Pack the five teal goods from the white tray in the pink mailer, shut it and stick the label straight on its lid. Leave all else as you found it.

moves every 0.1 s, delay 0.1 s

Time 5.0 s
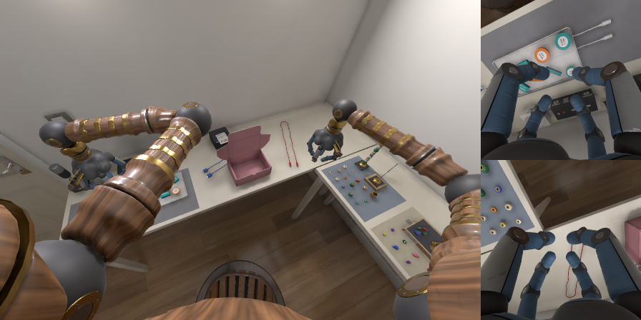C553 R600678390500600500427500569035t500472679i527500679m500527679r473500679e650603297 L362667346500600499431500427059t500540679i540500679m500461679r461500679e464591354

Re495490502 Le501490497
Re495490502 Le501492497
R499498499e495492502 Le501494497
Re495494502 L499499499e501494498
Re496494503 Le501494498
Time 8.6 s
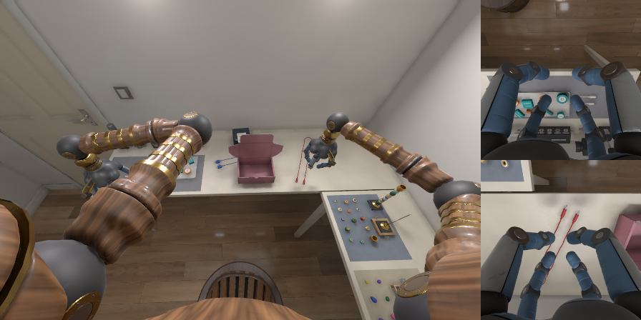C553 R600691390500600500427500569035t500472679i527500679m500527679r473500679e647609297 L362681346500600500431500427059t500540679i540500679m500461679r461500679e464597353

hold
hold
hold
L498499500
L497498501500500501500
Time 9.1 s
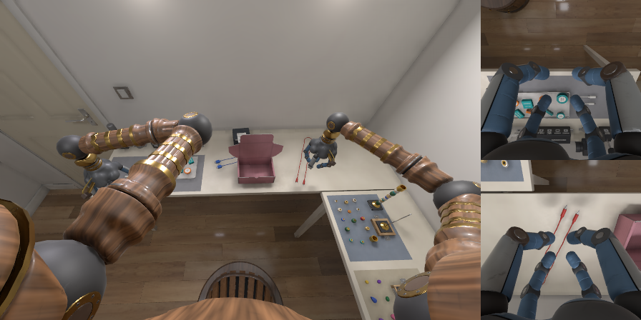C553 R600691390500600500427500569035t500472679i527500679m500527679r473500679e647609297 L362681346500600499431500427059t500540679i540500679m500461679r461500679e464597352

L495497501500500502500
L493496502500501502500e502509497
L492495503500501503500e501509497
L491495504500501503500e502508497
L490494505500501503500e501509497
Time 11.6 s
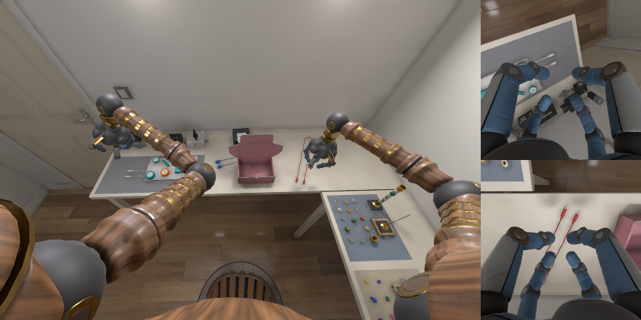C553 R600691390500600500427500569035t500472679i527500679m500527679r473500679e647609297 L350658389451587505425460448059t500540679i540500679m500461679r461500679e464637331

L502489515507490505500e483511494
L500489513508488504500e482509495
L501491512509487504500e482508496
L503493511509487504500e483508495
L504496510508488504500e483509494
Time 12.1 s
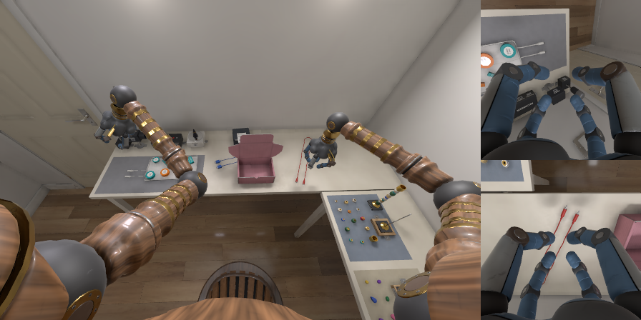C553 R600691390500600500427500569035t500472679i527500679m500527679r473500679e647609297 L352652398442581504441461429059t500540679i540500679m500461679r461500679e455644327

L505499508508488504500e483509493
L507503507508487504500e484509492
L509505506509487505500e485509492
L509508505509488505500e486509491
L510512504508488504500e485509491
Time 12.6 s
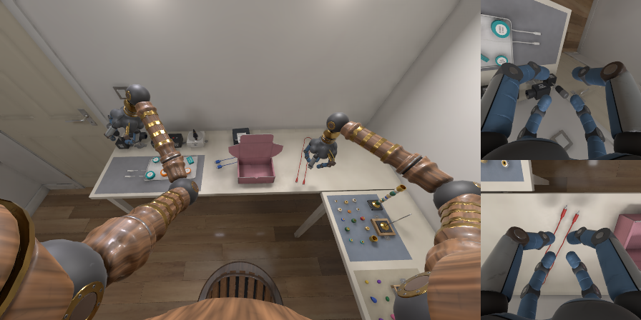C553 R600691390500600500427500569035t500472679i527500679m500527679r473500679e647609297 L357652403433574501467471410059t500540679i540500679m500461679r461500679e445651321

L511515504508489503500e483508491
L510518504507493501500e481509489
L509521505506497499500e480508489
L508525505505500496500e479507489
L508528504503502494500e479506489
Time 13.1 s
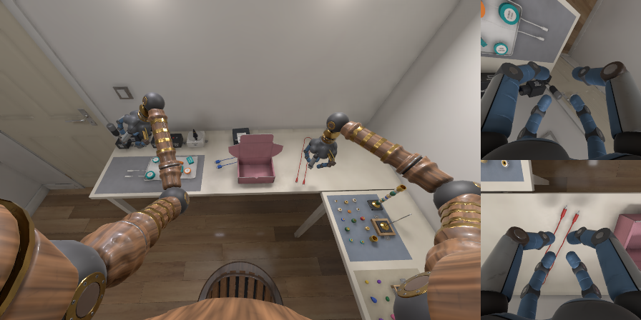C553 R600691390500600500427500569035t500472679i527500679m500527679r473500679e647609296 L362661406430571499481481404059t500540679i540500679m500461679r461500679e437655316

L510530501502503493500e480506489
L512531500501503492500e480506489
L514529502502503491500e481504491
L516521508503503490500e480499496
L518511516505504489500e478494502
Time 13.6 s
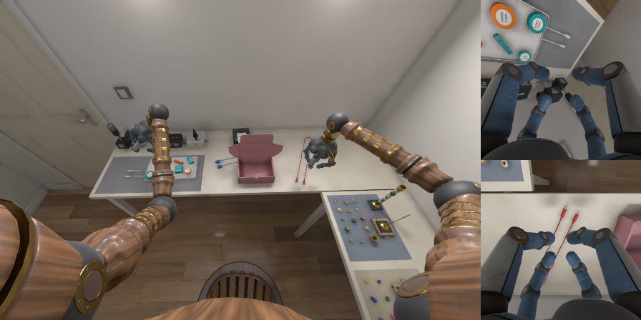C553 R600691390500600500427500569035t500472679i527500679m500527679r473500679e647609297 L369678408439579505476487404059t500540679i540500679m500461679r461500679e426659308

L518502522507505488500e476491506
L518496523507505488500e475488508
L517493521506505488500e474486509
L515494517505505488500e473486508
L514494513504505489500e472486506
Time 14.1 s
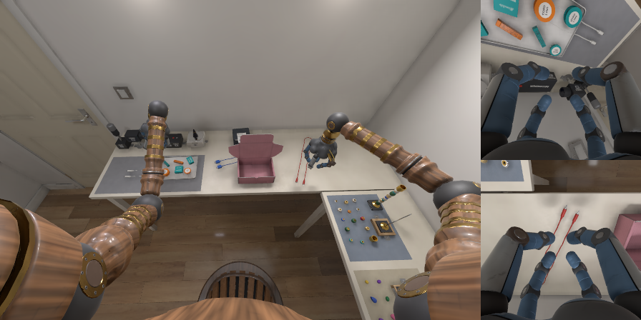C553 R600691390500600500427500569035t500472679i527500679m500527679r473500679e647609297 L381680421458589518467503406059t500540679i540500679m500461679r461500679e411654310

L512490509502506491500e472486505
L508486505501507495500e473485504
L504481503501508499500e474485503
L502478500500509503500e476485503
L501478498499510506500e477485503
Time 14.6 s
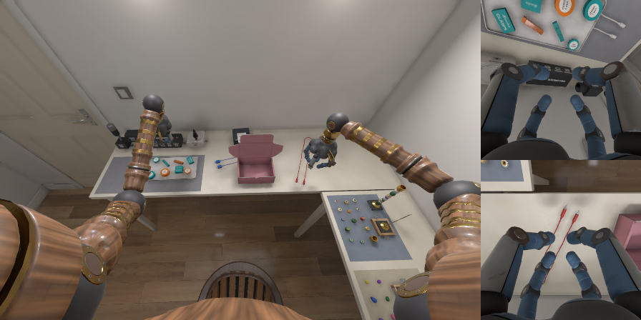C553 R600691390500600500427500569035t500472679i527500679m500527679r473500679e647609297 L387676424468592523458509409059t500540679i540500679m500461679r461500679e399649310

L499480496499510508500e477485502
L498483493498509508500e478486500
L498487490497509508500e480487499
L498491489496509507500e480487499
L497495487495508507500e480487498
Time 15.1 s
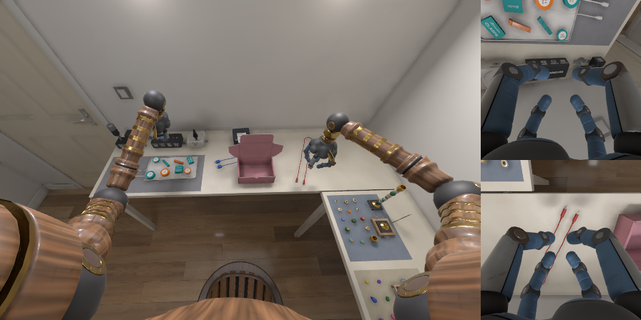C553 R600691390500600500427500569035t500472679i527500679m500527679r473500679e647609297 L386666422459587527442498418059t500540679i540500679m500461679r461500679e387642309

L493501484494507505500e480487496
L488508482493506502500e480488493
L482515481492504498500e482491491
L478519480491503495500e484493490
L477522479491501492500e486495489
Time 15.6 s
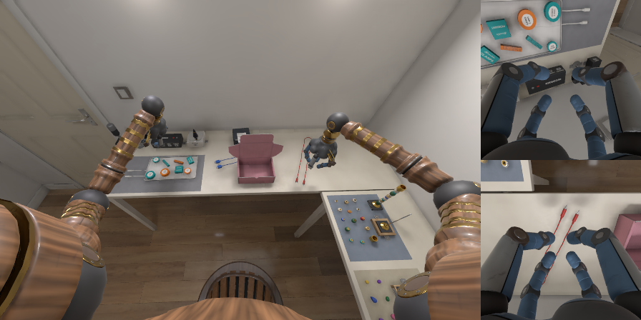C553 R600691390500600500427500569035t500472679i527500679m500527679r473500679e647609297 L380670412457588521433484428059t500540679i540500679m500461679r461500679e373637302

L477522480492500490500e487496489
L479520481493499489500e489497490
L481517482494499490500e490497490
L483515482495499490500e491497491
L485513483496499490500e492497491
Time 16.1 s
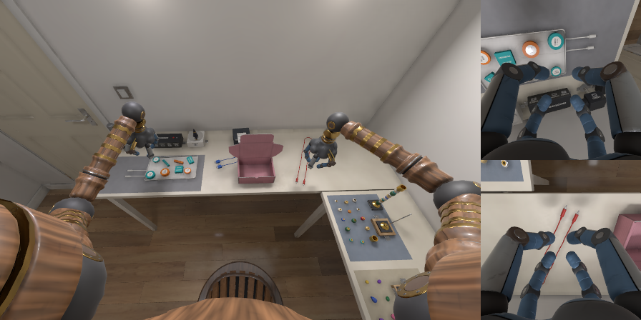C553 R600691390500600500427500569035t500472679i527500679m500527679r473500679e648609297 L369682402474596508430487430059t500540679i540500679m500461679r461500679e367636294

L487511485497498491500e494498492
L488510486497499492500e494498494
L490509486497499493500e495498494
L491507488498499493500e496498495
L492506489499499494500e496498495
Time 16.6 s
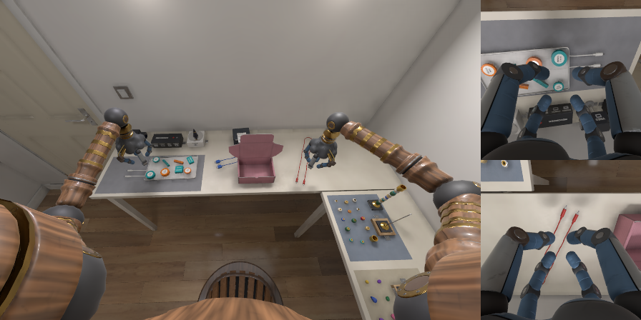C553 R600691390500600500427500569035t500472679i527500679m500527679r473500679e648609297 L363689394489599502430494429059t500540679i540500679m500461679r461500679e363635289

L494505490499498495500e496498497
L495503492499499495500e497498498
L496502493499499496500e498498499
L497501494500499497500
L499501496
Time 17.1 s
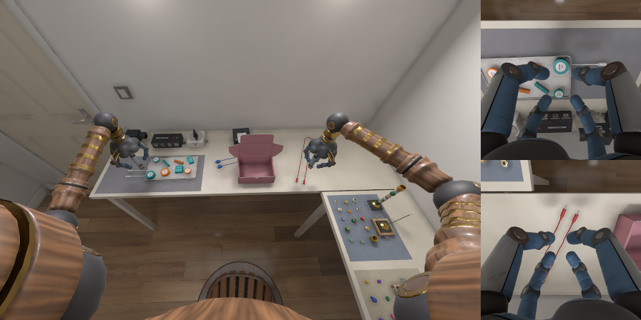C553 R600691390500600500427500569035t500472679i527500679m500527679r473500679e648609297 L360691390498600500431499427059t500540679i540500679m500461679r461500679e362635286

L499500497500500499500
hold
L500499498
hold
hold
hold
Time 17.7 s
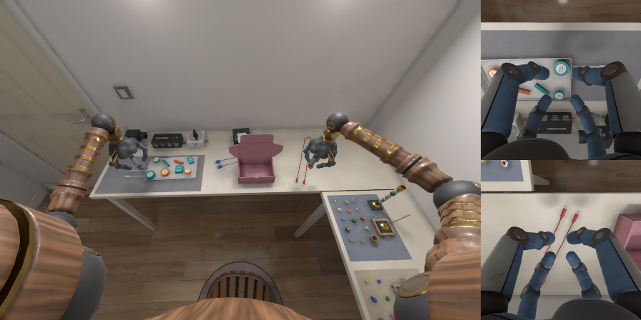C553 R600691390500600500427500569035t500472679i527500679m500527679r473500679e648609297 L360692389500600500432500427059t500540679i540500679m500461679r461500679e362635285

hold
hold
L502498499
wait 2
L501500499m500499500r499500500
L501507501t500501500i501500500m500498500r498500500
L500516504
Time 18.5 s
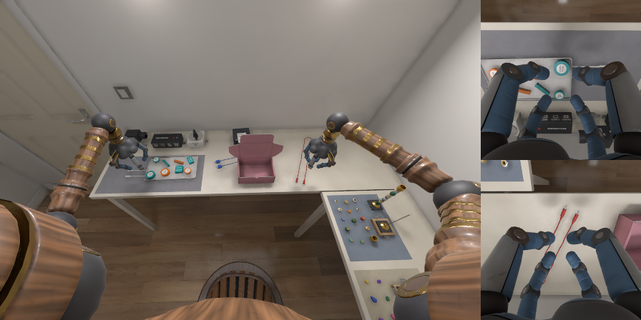C553 R600691390500600500427500569035t500472679i527500679m500527679r473500679e648609297 L360692389500600500432500427059t500540679i540500679m500461679r461500679e362635285

L500525507m500499500r499500500
L500531510500500500500
L500533510e508501514
L499531509
L499523507
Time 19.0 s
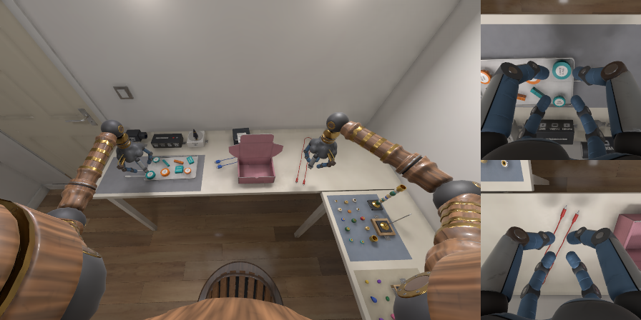C553 R600691390500600500427500569035t500472679i527500679m500527679r473500679e648609297 L360706394501600499432500427062t500541679i541500679m500459679r459500679e365637290

L500514504
L500506501
hold
hold
L501510499
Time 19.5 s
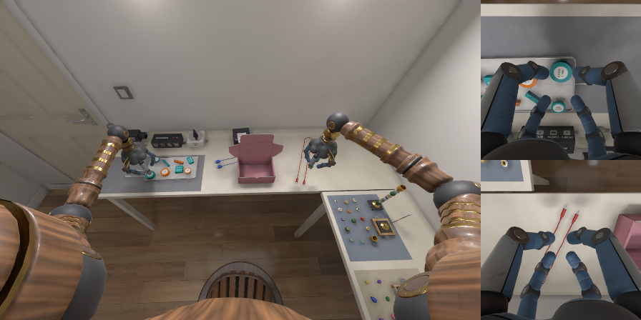C553 R600691390500600500427500569035t500472679i527500679m500527679r473500679e648609297 L359714397500600500432500427062t500541679i541500679m500459679r459500679e368638292

L501521500
L501527500
L501526500
L502522500
L502516501
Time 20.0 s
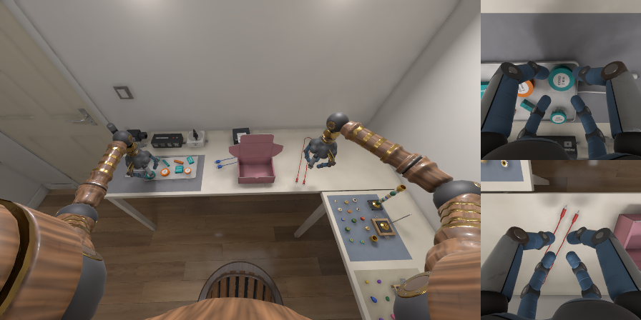C553 R600691390500600500427500569035t500472679i527500679m500527679r473500679e648609297 L360726397501600499432500427062t500541679i541500679m500459679r459500679e372641294

L504508503
L505503504
L504502503
L503504501
hold
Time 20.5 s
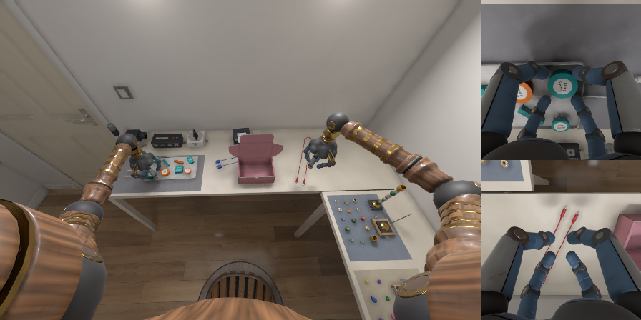C553 R600691390500600500427500569035t500472679i527500679m500527679r473500679e647609297 L361731399500600500432500427062t500541679i541500679m500459679r459500679e373641297

L501500499
L500499499t500497500i497500500m500502500r502500500
Lt500494500i495500500m500505500r505500500
Li495500500
Lt500494500i495500500m500505500r505500500
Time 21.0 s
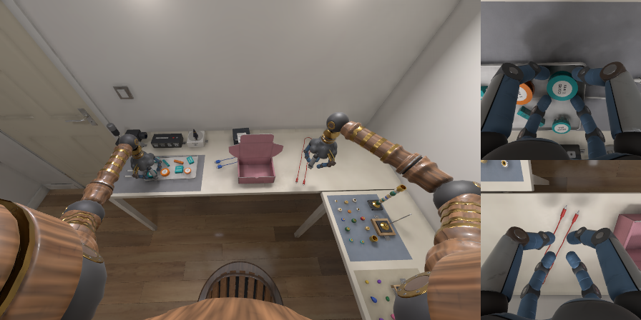C553 R600691390500600500427500569035t500472679i527500679m500527679r473500679e648609297 L361732399500600500432500427057t500538679i538500679m500461679r461500679e374641297

Lt500494500i495500500m500505500r505500500
Lt500499500i494500500m500501500r505500500
Lt500497498i496500498m500503498r503500498
Lt500494497i492500496m500508497r507500497
Lt500491496i488500494m500513495r511500495
Lt500491496r512500495
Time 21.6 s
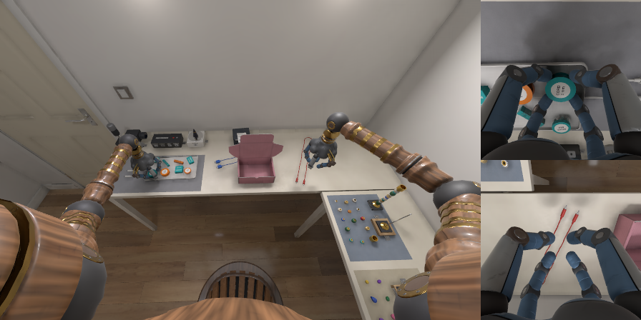C553 R600691390500600500427500569035t500472679i527500679m500527679r473500679e648609297 L361732399500600500432500427049t500533679i534500679m500465679r465500679e374641297

hold
hold
L500487499e495493503
L501473499
L504461498
L511457498
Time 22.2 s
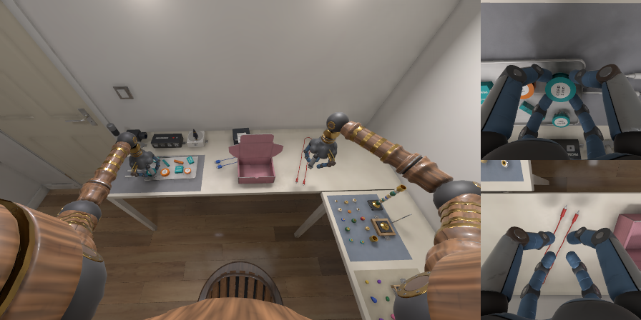C553 R600691390500600500427500569035t500472679i527500679m500527679r473500679e648609297 L361726399500600500432500427048t500533679i534500679m500465679r466500678e372639296

L524461497
L538470497
L548484496e508505504
L553494496e512507506
L554500495e515510507
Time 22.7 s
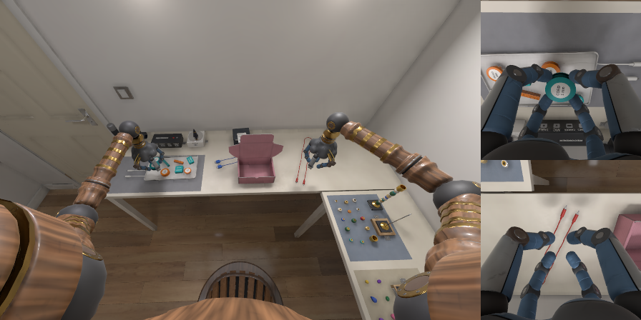C553 R600691390500600500427500569035t500472679i527500679m500527679r473500679e647609297 L380709398500600500432500427048t500533679i534500679m500465679r466500678e372642293

L553500495
L554500495
L553500495
L553500495
L553499496e518505513
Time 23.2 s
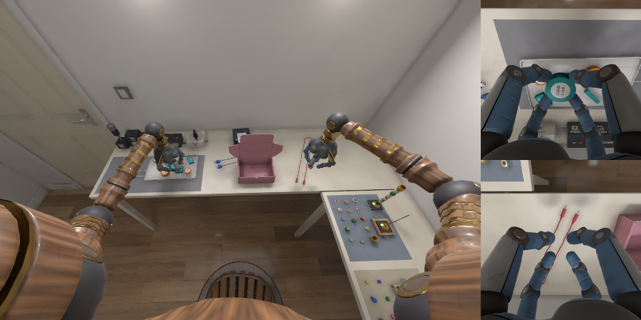C553 R600691390500600500427500569035t500472679i527500679m500527679r473500679e647609297 L406709396500600500432500427048t500533679i534500679m500465679r466500678e380647295

L553500496e518503514
L552500495e520504515
L552500495e521504515
L553500495e522503516
L553500495
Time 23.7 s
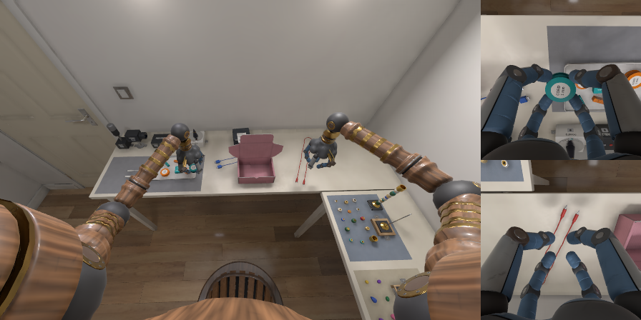C553 R600691390500600500427500569035t500472679i527500679m500527679r473500679e647609297 L435710394500600500432500427048t500533679i534500679m500465679r466500678e390651301

L552500495
L552499495
L552499496
L552500496e525497520
L551501496e525495521
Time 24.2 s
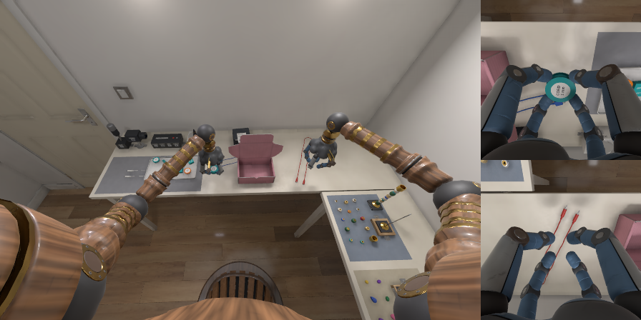C553 R600692390500600500427500569035t500472679i527500679m500527679r473500679e647609297 L467710392500600500432499427048t500533679i534500679m500465679r466500678e406652311

L551500498
L551499501
L551499505
L550499509
L548499512e536482527
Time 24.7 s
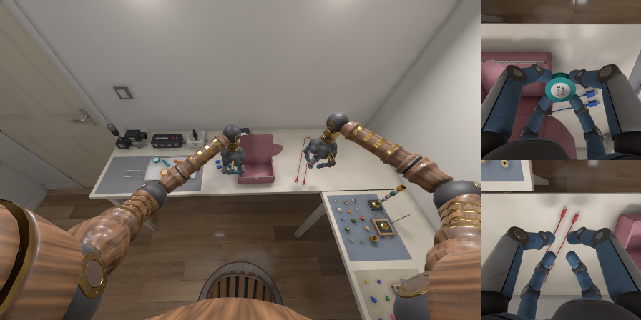C553 R600691390500600500427500569035t500472679i527500679m500527679r473500679e647609297 L493710393499600499432499427048t500533679i534500679m500465679r466500678e419649320

L544499512e535481524
L533499509e529486517
L522499505e520491511
L509499502
L501498500
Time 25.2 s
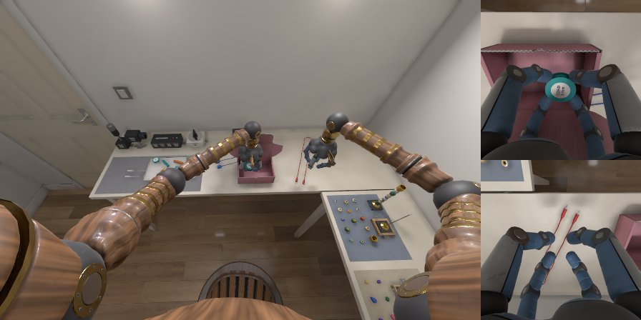C553 R600691390500600500427500569035t500472679i527500679m500527679r473500679e646609296 L515710398499600499432499427048t500533679i534500679m500465679r466500678e436641330

hold
hold
hold
hold
hold
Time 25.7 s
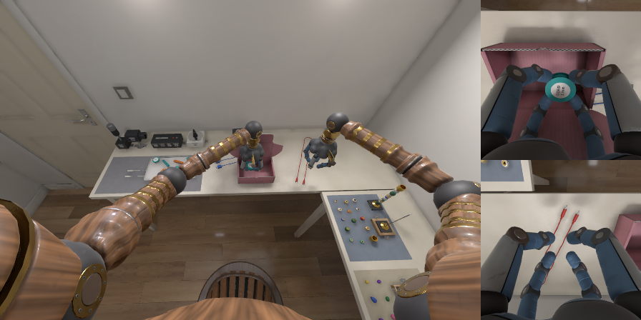C553 R600691390500600500427500569035t500472679i527500679m500527679r473500679e647609297 L515710399500600500432500427048t500533679i534500679m500465679r466500678e436641330

L497500499
hold
hold
hold
hold
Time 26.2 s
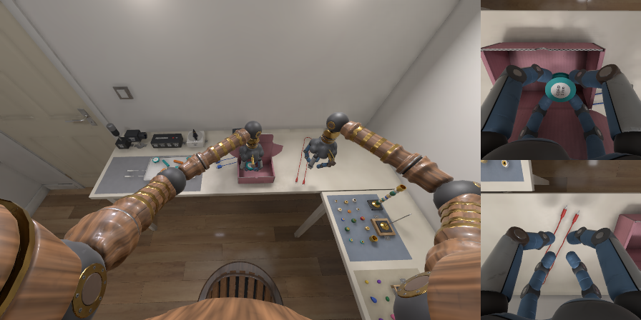C553 R600691390500600500427500569035t500472679i527500679m500527679r473500679e647609297 L515710399500600500432500427048t500533679i534500679m500465679r466500678e435641330

L499509501
L499520503t500493497i489499495m499512495r511501495
L499528503
L499530503
L499530501
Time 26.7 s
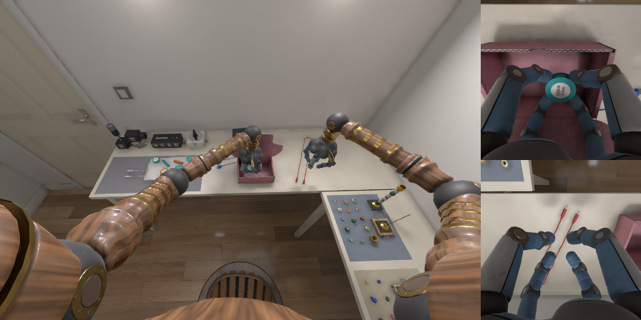C553 R600691390500600500427500569035t500472679i527500679m500527679r473500679e647609297 L515722401500600499432499427048t500533679i533500678m499465678r466500678e439643329

L499526500
L499519499
L499512498t500494498i492500497m500509497r509500497
L498505499t500498499i497500499m500503499r503500499
Lt500501500i501500500m500499500r499500500
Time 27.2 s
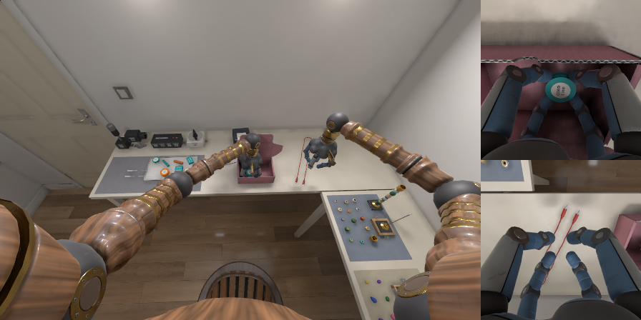C553 R600691390500600500427500569035t500472679i527500679m500527679r473500679e647609297 L515732401500600500432500427049t500533679i534500679m499465679r465500679e442644328

L499499499t500501500i501500500m500499500r499500500
Lt500502500i502500500m500498500r498500500
Lt500502500i502500500m500498500r498500500
Lt500505500i504500500m500496500r496500500
Li504500500
hold
Li502500500m501499500
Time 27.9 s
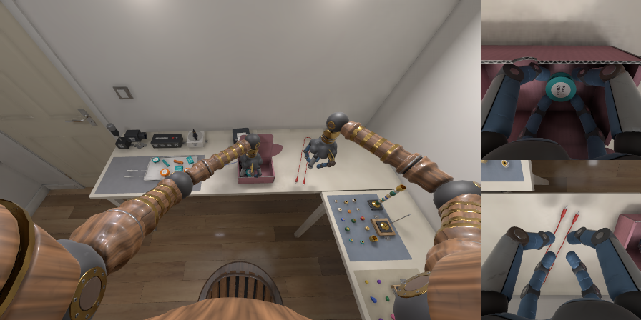C553 R600691390500600500427500569035t500472679i527500679m500527679r473500679e647609297 L515732401500600500432500427059t500539679i538500679m499460679r460500679e442644328

Lt500501500
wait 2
L499487498
L498473496e494493506
L496461495e489492507
L491456493e486494505
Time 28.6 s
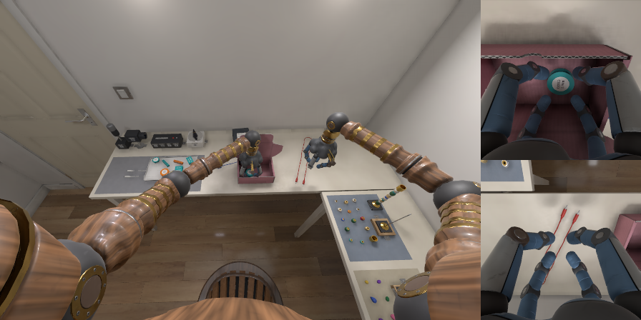C553 R600692390500600500427500569035t500472679i527500679m500527679r473500679e646609296 L515722400500600500432500427062t500541679i540500679m500459679r460500679e437643328

L477462489e478500499
L462473486t500502500i502500500m500498500r498500500
L452488485
L448498485
L446503487499501501500
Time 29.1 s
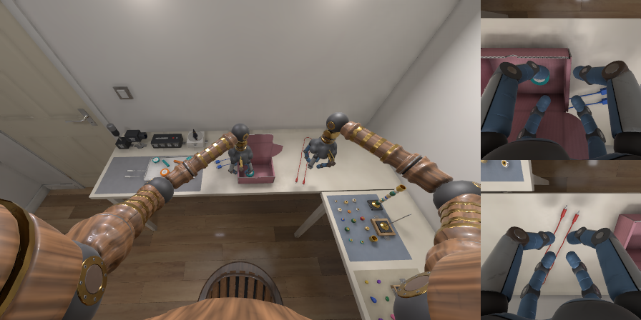C553 R600692390500600500427500569035t500472679i527500679m500527679r473500679e647609297 L498710394501600501432501427065t500542679i542500679m500458679r458500679e423647323

L446504491e469507481
L446503501e472501488
L447503511e477496494
L449503519e481492501
L451503524e484488507
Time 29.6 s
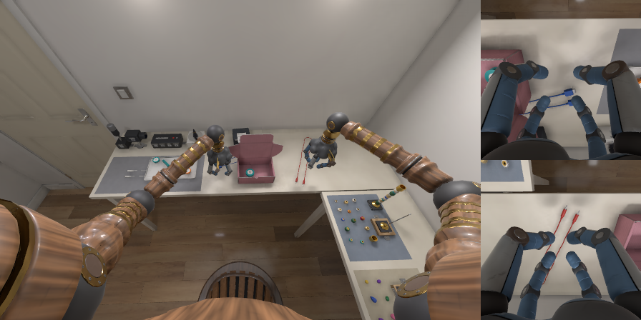C553 R600691390500600500427500569035t500472679i527500679m500527679r473500679e647609297 L470712395500600500431500428065t500543679i542500679m500457679r458500679e407652312

L452502526e486486510
L453502526500501500500e487485511
L453502526
L453501526
L454501526
